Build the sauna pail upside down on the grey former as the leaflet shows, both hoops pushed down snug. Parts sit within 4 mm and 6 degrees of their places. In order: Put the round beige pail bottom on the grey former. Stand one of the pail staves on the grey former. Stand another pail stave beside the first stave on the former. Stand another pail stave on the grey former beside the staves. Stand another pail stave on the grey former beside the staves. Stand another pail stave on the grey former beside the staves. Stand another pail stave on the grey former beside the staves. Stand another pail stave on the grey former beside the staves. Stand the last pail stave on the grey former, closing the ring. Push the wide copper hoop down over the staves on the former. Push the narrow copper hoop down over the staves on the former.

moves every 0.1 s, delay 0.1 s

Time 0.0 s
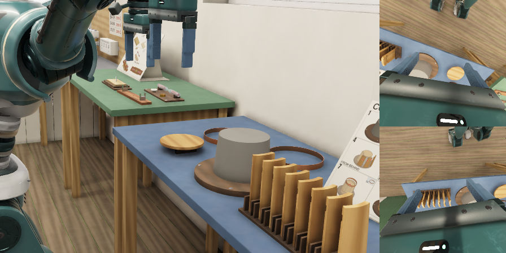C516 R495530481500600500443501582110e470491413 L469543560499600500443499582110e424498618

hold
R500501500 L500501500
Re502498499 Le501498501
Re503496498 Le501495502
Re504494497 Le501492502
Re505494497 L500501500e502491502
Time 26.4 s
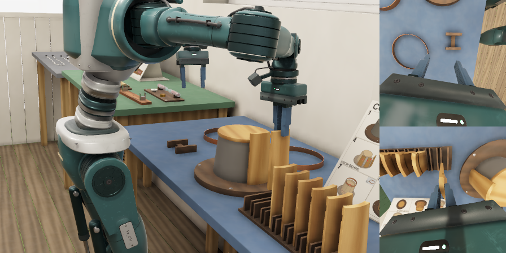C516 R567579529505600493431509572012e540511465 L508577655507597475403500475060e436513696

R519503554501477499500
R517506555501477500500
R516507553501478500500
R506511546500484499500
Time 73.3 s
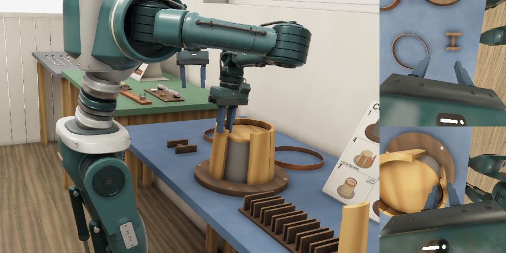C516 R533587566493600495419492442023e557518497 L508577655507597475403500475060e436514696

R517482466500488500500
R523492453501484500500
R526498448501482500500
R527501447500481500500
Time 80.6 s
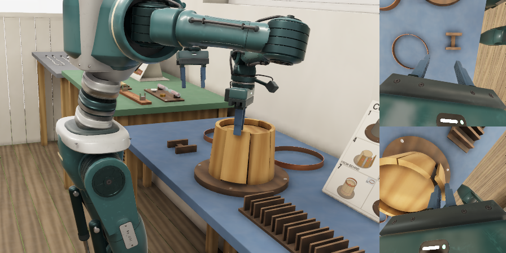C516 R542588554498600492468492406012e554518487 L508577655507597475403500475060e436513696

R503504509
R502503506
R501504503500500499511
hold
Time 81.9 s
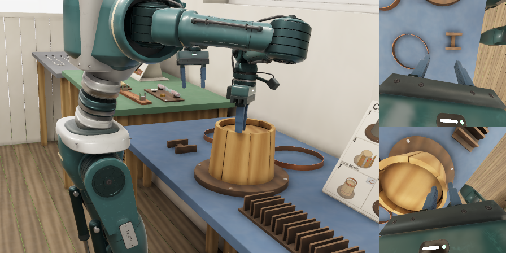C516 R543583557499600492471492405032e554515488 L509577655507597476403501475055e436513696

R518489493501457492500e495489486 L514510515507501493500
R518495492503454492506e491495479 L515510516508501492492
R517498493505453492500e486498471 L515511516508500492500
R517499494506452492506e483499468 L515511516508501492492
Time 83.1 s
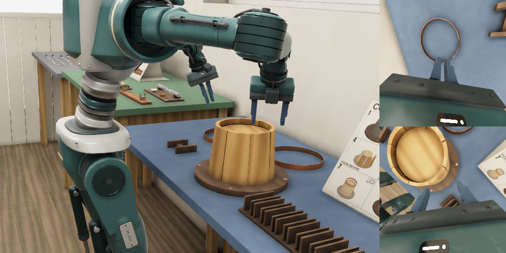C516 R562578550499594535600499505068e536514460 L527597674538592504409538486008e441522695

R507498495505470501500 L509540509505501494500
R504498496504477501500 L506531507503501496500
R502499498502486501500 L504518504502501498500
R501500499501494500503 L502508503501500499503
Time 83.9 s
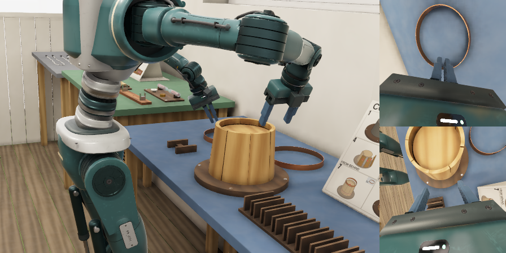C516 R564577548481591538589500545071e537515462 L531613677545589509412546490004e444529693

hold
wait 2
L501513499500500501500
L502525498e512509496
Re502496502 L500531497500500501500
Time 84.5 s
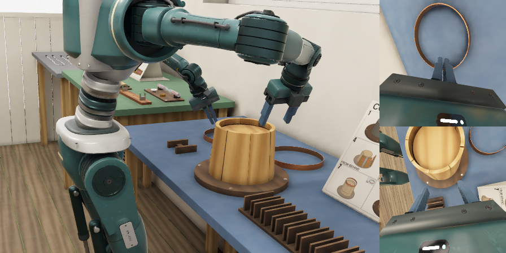C516 R564577548481591538589500545071e537515462 L531619677544589509411545490004e446531693

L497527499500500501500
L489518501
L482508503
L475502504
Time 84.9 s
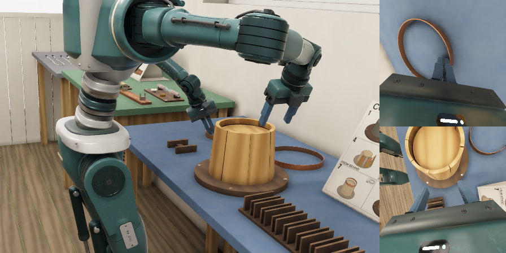C516 R564577548481591538589500545071e537514462 L529626677544589509411544490004e447534692

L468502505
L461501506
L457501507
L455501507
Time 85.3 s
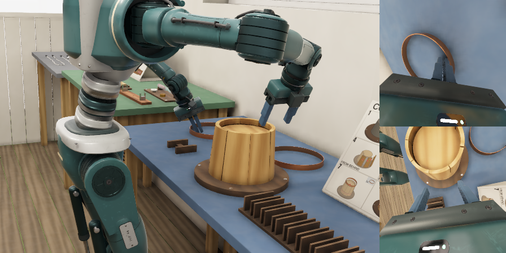C516 R564577548481591538589500545071e537514462 L513626680544589509411545490004e432532694

L455500507
L455500507
L455499507
L455499506
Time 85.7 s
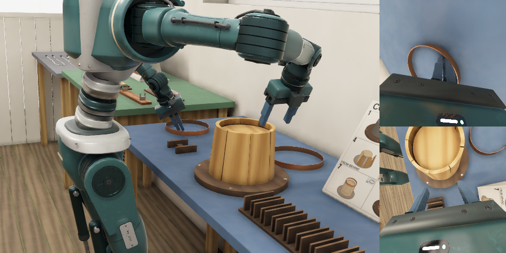C516 R564577548481591538589500545071e537514462 L494626683544589509411545490004e416528694

L456500507
L459500507500501500500
L460501507500501501500
L462500506
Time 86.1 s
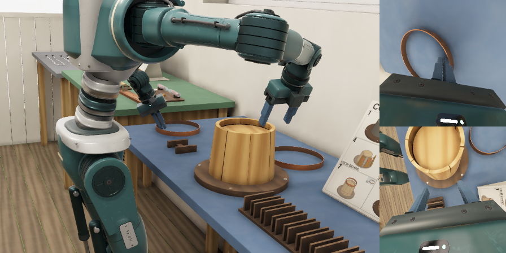C516 R564577547481591538589500545071e537514462 L477625686544589508411545490004e403522691

L465501506
L469500505
L473501504
L484501502
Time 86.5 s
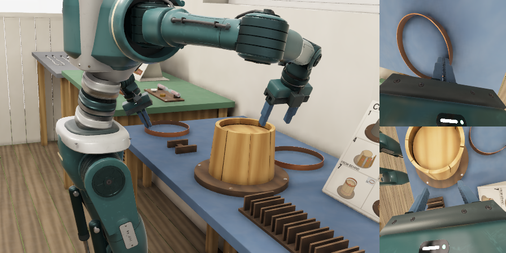C516 R564577547481591538589500545071e537514462 L464625688544589508411545490004e395517688

L493501501
hold
hold
L503489500
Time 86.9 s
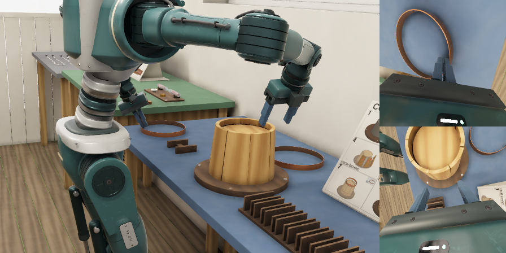C516 R564577547481591538589500545071e537514462 L463625689544589508411545490004e394516688

L505476500
L504465500
L502462499
L507460497e482485487
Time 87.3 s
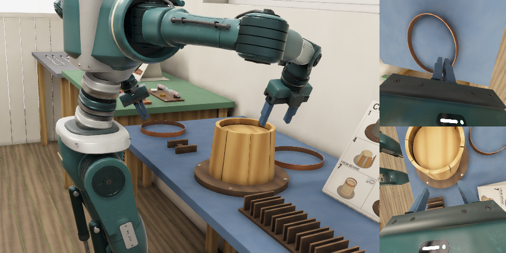C516 R564577548481591538589500545071e537514462 L464613688544589509411545490004e388509684

L516462492499500499500
R501500499 L534472485498501497500
L549484479497501497500
L558491476497501496500
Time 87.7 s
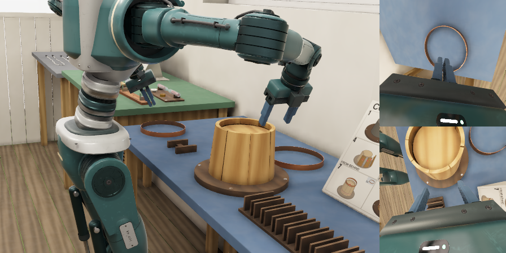C516 R564577547481591538589499545071e537514462 L476601682546588506412547490004e389511685

R500500500 L558491475497501496500
R500500499 L557491475497501496500
L557491475497500496500
R501500499 L558491475497500496500
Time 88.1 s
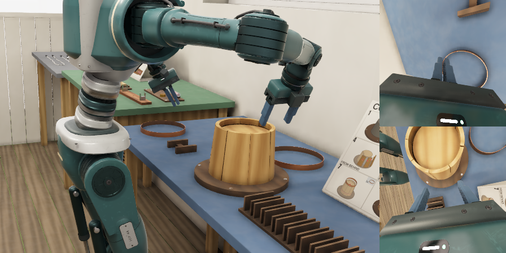C516 R564577547481591538589500545071e537514462 L500597672550586501414550489004e406521692

L558491476497501496500e551517511
R500500499 L557490475497501496500
R500500499 L556490475497501496500
L556491474496501496500
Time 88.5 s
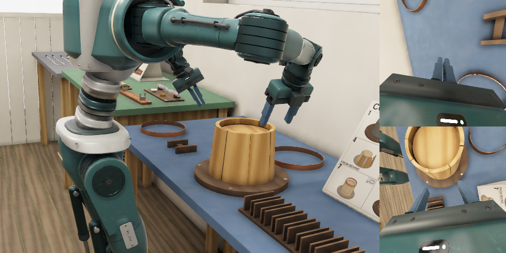C516 R564577547481591538589500545071e537514462 L523593661555584497417554488004e429528695

R501500499 L556491475496501496500
L556492475497501496500
L555493475497501496500
R500500499 L554499476497500496500
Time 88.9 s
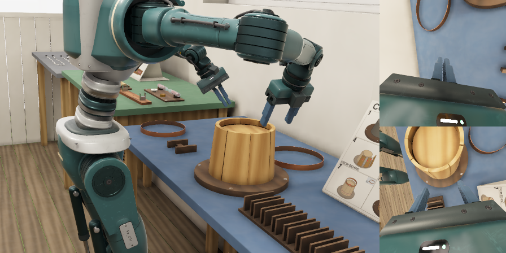C516 R565577546481591538589500545071e537514461 L547590650559581492419557487004e450534691

L551506477497500497500e546510481
L547516479497501497500
L543521481498501497500
R500500499 L538527483498500497500
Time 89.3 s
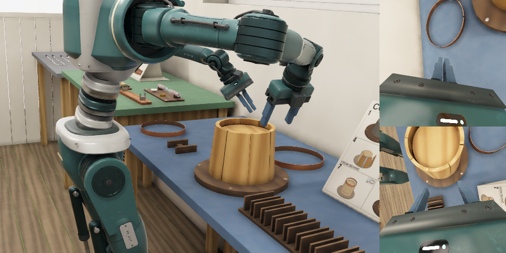C516 R565577546481591538589500545071e537514461 L567595641562578488421560485004e468539682

L537529484498500497500
L536531484498501498500
R501500500 L534530484498501498500
L528526487
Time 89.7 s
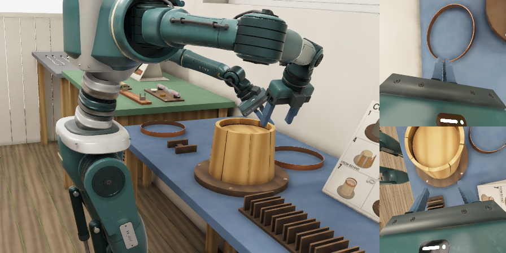C516 R565577546481591538589500545071e536514461 L583607634564576485423562483004e480546668

L521520491499500498500
L513511496
L505506499
hold
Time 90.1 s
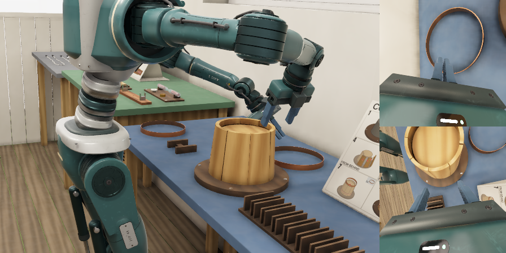C516 R565577546481591538589500545071e537514461 L589612631565574485424563483004e485548661

hold
hold
L500513497
L500526493499500500500
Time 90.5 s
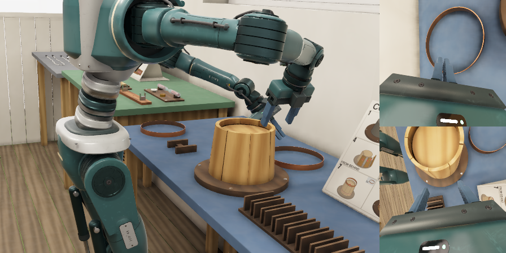C516 R565577546481591538589500545071e537514461 L589614631565574485424563483004e485549660

L498532494
L495528499
L489517506
L484507510
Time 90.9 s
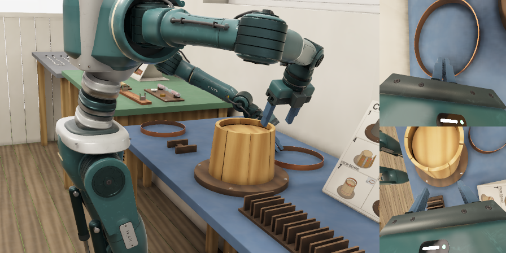C516 R565577546481591538589500545071e537514461 L587625630565574484424563482004e485554656

R499500502 L480500515
R498500505 L476500516
R495500513 L469500521
R493500521 L463501524
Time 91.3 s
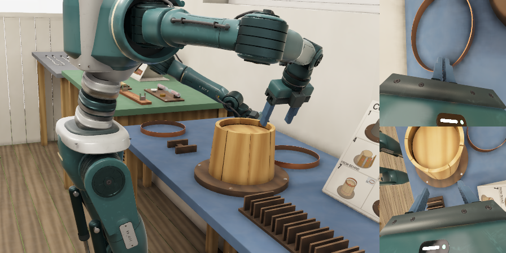C516 R564577548481591538589500545071e538514462 L577625636566574484425563482004e476555666

R492500524e514497514 L460502527
R493500521e513497514 L460502527
R494500519e511498512 L459502527501500501500
R494500518500500501500e511500513 L459503526
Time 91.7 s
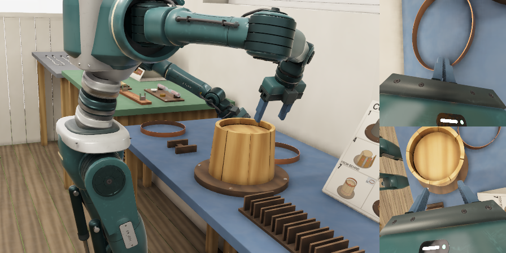C516 R561577557481591538589499545071e543514468 L561624647566574484425563482004e461553678

R494500517e510500513 L459503527
R495500517e509500511 L459503527
R495500516e509500512 L459503526
R495500515e508500511 L460503525
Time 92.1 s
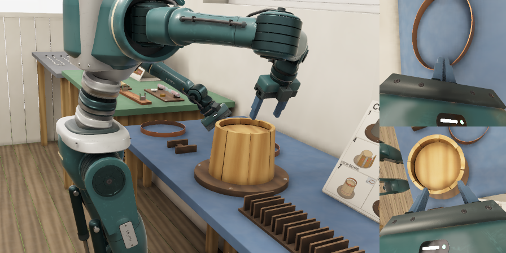C516 R559577565481590538589500545071e547513473 L545624658566574484425563482004e446549686

R495500514e507499510 L462503525500501501500
R495500513 L465503523
R496500512 L467503521
R496500512 L468503520
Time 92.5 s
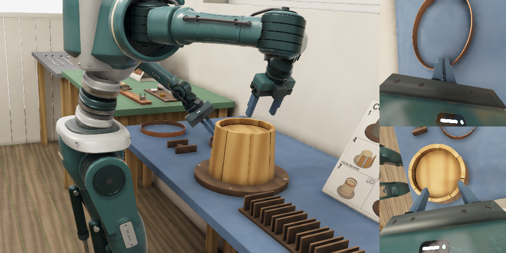C516 R557577570481590538589500545071e549513477 L531624667566574483425563482003e435542691

R497500513 L468502521
R497500515 L471500519
R497500522 L483493512
R497501530 L495485504
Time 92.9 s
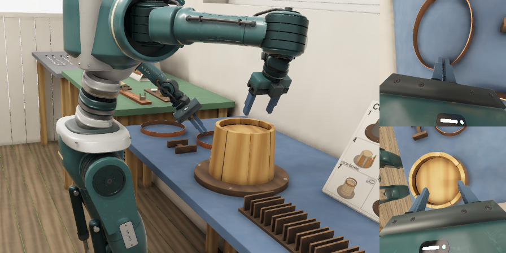C516 R556577577481590538589500545071e552513483 L520623674565574484424563482004e427535693

R497501536 L504479499
R497502539e513498538 L504479500500499502509e498495502
R496502546 L504485504498498506500e505488504
R495502554 L502492509496496509513e510487504
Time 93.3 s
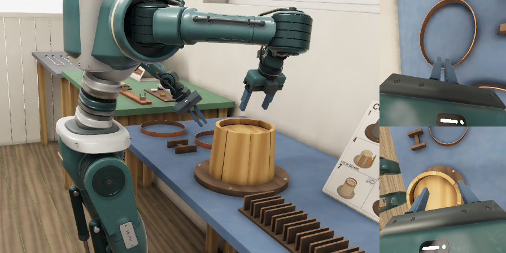C516 R555578593481590538589500545071e558513499 L521615674562576484422559480013e426532694

R495502559 L502496512495496511500
R495503560 L500500512495495512510
R496503560500500499500 L500499511494495512500
R496507558 L500499511493496513513
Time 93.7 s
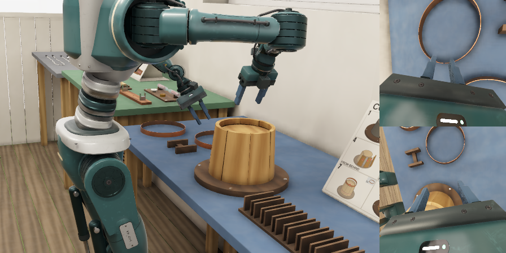C516 R553579619481591538589500545071e560515524 L522614679550585482415544471032e431529695

R496521549 L501501513492496514500
R497535538 L502503513491495514514
R499548521 L502506512491495513500
R501554508 L503507511491496512511
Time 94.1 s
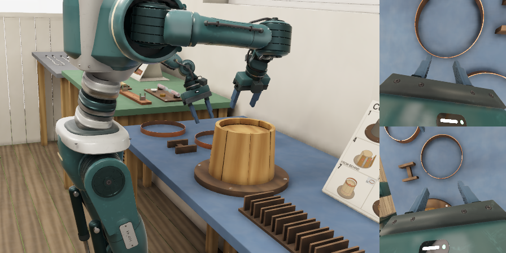C516 R551591635481591537589500545071e555524541 L523615685534590474411523461055e438530694

R502557500 L503508510491496512500
R501555499 L503507509492496511507
R500546499 L502506507493497508500
R500533499 L501504505495498505500
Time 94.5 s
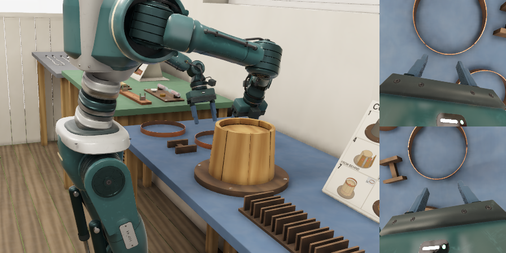C516 R552613635480591538589500545071e551537545 L524618688522591465411504456070e448534692

R501518499 L500503503497499503500
R501509499
hold
hold
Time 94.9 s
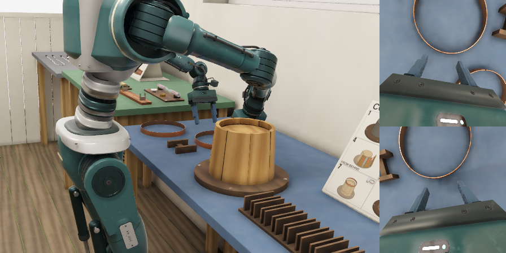C516 R552619635481591538589500545071e550540546 L524619689520591462411500455070e450535691

hold
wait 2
R497509504 L500509499
R494518507 L501518498
R493523507 L501523496
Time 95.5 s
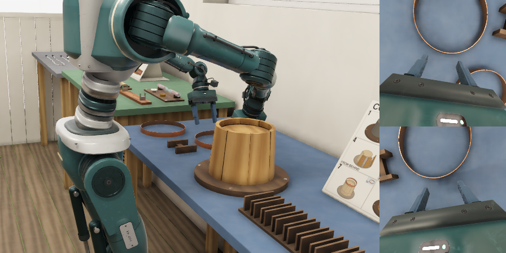C516 R551621636481591538589500545071e548542548 L524621689519591463411500455070e451537690

R497521505 L502520496
R497514506 L503513494
R496505509 L504506492
R495502510 L505502491500500500500
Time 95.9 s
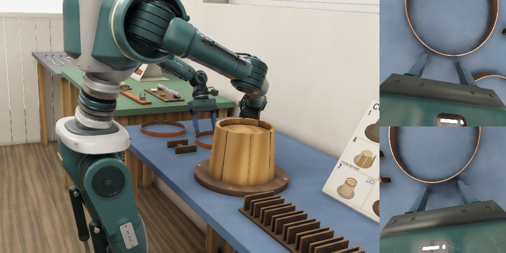C516 R549628639480591538589500545071e543546552 L525628687520591463411500455070e453540688

R495502509 L505502490
R495502509 L506502489
R493503511 L507503487
R492503512 L508503486
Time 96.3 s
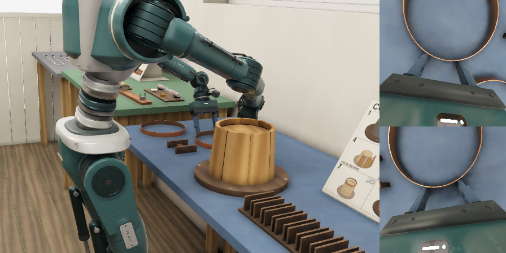C516 R549628641481591537589500545073e542546555 L526628685519591464411501454072e454540688

hold
R491502511502501501497
L507503486
hold
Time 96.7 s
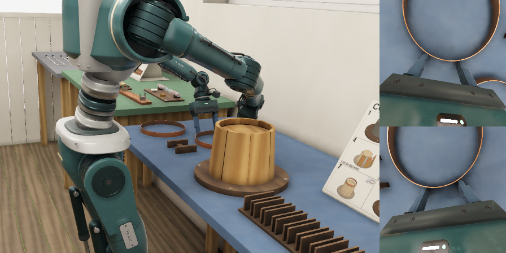C516 R549628641482592535589500545073e541546556 L526628685519592465411501454072e454540688

hold
hold
R491490511 L507491486
R491477511 L508477486
R491459512e514475496 L508461487
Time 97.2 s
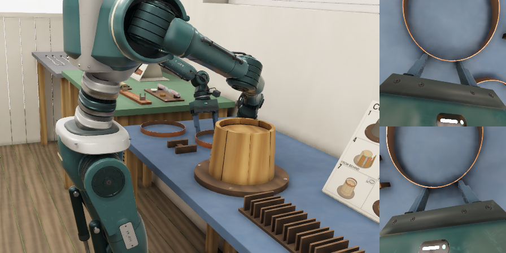C516 R549625641483592535589500545072e544544554 L526625685518592465411500454072e453537689

R490450511e515470495 L507452486
R490446511504500503500e514470495 L507448487
R491447511 L508449487
R491446511 L508448486e493477506
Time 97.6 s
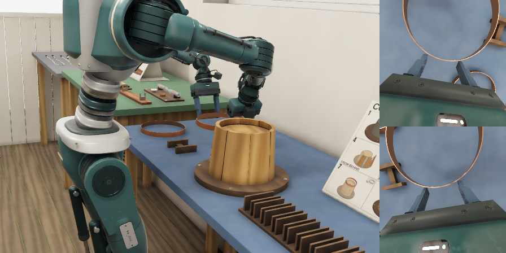C516 R549606641483592535589500545072e550531551 L526605685518592465411500454072e448527693

R490446509 L507448485e493479504
R490448502 L509450478e497480503
R492451493504501503500 L511454470496502498500
R492465479504502503500 L514466456496503498500
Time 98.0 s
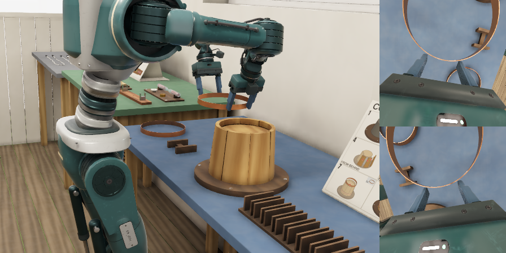C516 R549586637483592535590499544072e555519544 L527586682517592465411500455072e445518695

R494475468504503503500 L517476445496504497500
R494487460503503503500 L518488437496505497500
R495493458504503503500 L519494434496504497500
R495498457504502503500 L518498433496504498500
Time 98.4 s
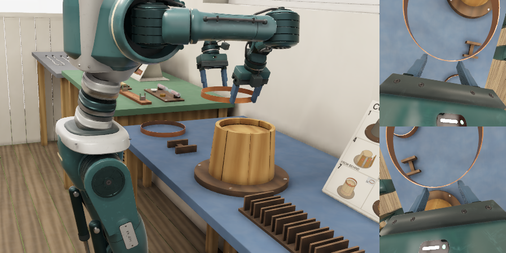C516 R551580618486592536592499539072e560513524 L531580663515592464408500460072e450516694

R495498458504502503500 L518499433496504498500
R495497458504502502500e498497451 L518499433496504497500
R495497458504502502500e495497451 L517499432495504497500e530500489
R495498459505502502500e491500452 L517498432495503497500
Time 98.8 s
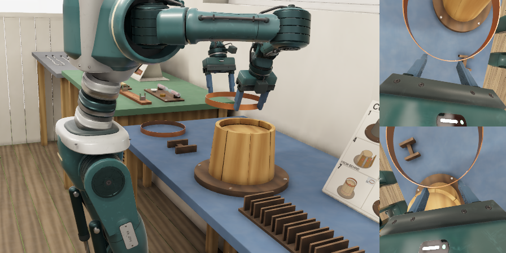C516 R553581595488593536594499533072e559511502 L535581642513592464406499465072e460516690

R495499459505502503500 L517497431495503497500
R496498459505502503500 L517498431495503497500
R496498459505502502500 L517498431495503497500
R496498460505501501500 L516498431494503497500
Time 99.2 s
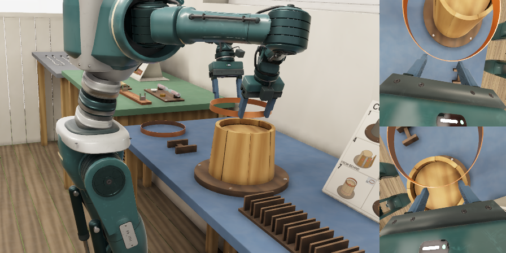C516 R555581573490592537596500527073e551512480 L539581621510593464404499471072e474516683

R496499462505501501500 L516497432494503497500
R495499471504500502507 L514497441494502497500
R495498482504499502500 L511497452494502498500
R493498496505498502500 L508497465
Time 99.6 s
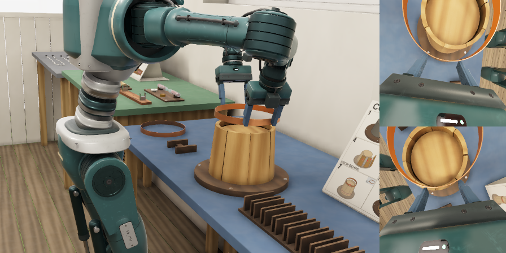C516 R556581555491593537597500523073e539514464 L543581604508593464403499475072e484516674

R492498506 L506497474
R492498511505497501500
L504496482494499497500
hold
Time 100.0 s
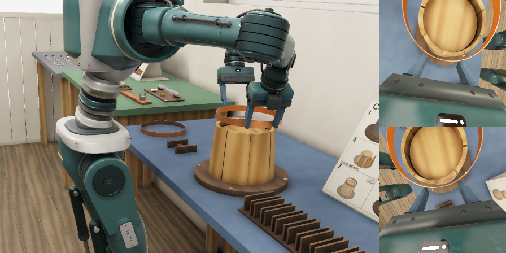C516 R556581553492593537597500522073e538514462 L543582602508593463403499476072e486516673

hold
hold
R488502513 L501502481
R485507511 L497509479e503504497
R485512511e504503503 L498514479e502509497
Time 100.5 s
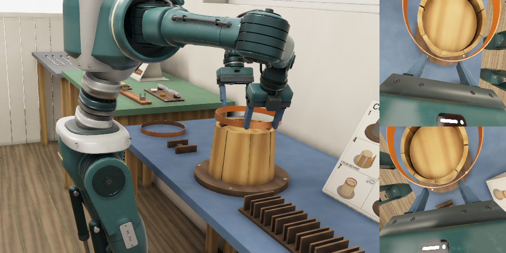C516 R555583552492593537597500522073e537515462 L542584601508593463403499476072e486517673

R488517512e506500507 L501516481e503512496
R491524514e509503511 L503523483
R492531514 L504530483
R492534514 L505533483
